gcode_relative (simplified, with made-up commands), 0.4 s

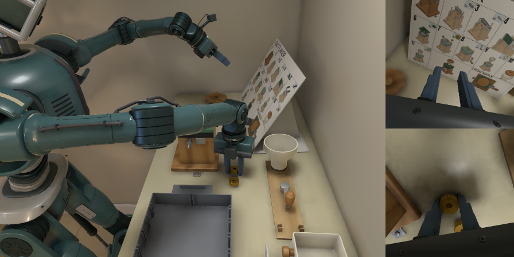R 561 -33 12, 1 2 -100, 90 -44 0, 28. L 595 303 245, 71 6 -70, 9 -100 1, 29. Base. Camera 420 -754 618, 3 85 -52, 99 -8 -8

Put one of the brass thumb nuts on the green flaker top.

T1 G91 G1 X2.3 Y1.2 Z16.9 A-0.1 B0.0 C1.3 S0.0
